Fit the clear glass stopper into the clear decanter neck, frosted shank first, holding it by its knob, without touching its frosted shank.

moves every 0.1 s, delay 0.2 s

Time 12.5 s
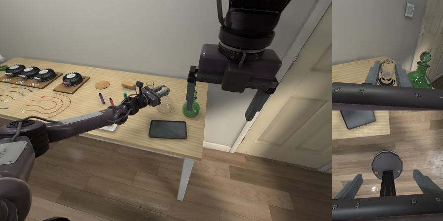C545 R527554302500600500597500476110e582488249 L501614404574504567567500426031e408579301

L501499499
hold
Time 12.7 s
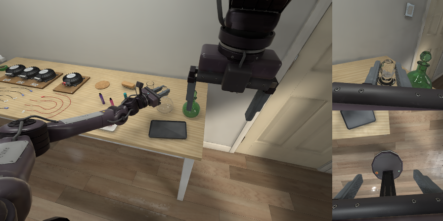C545 R527553302500600500597500476110e582488249 L501614404574504567567500426031e408579301

hold
hold
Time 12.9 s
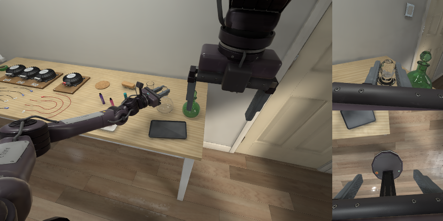C545 R527553302500600500597500476110e582488249 L501614404574504567567500426031e408579301

hold
hold
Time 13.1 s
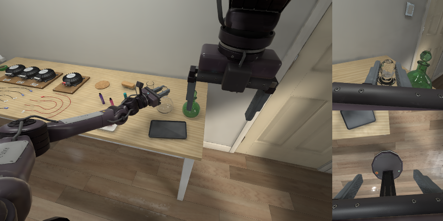C545 R527553302500600500597500476110e582488249 L501614404574504567567499426031e408579301

L501502498
L501506498
